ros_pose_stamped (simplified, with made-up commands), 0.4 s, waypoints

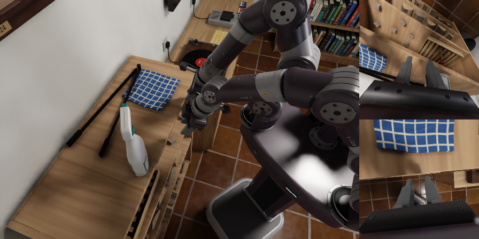R 195 -436 341, 18 -37 -91, -72 -68 14, 28. L 315 -286 389, 25 -27 -93, 56 83 -9, 34. Camera 553 68 1032, -30 -50 -82, -85 53 -1
right_pose: {position: {x: 0.1954, y: -0.4359, z: 0.3409}, orientation: {x: 0.903, y: -0.373, z: 0.157, w: 0.142}}
right_gripper: {position: 0.0280}
left_pose: {position: {x: 0.3146, y: -0.2859, z: 0.3890}, orientation: {x: 0.280, y: 0.941, z: -0.096, w: 0.162}}
left_gripper: {position: 0.0338}

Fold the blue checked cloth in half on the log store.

right_pose: {position: {x: 0.1709, y: -0.5510, z: 0.3573}, orientation: {x: 0.832, y: -0.457, z: 0.278, w: 0.147}}
right_gripper: {position: 0.0250}
left_pose: {position: {x: 0.3213, y: -0.4370, z: 0.3622}, orientation: {x: 0.432, y: 0.841, z: -0.159, w: 0.285}}
left_gripper: {position: 0.0258}
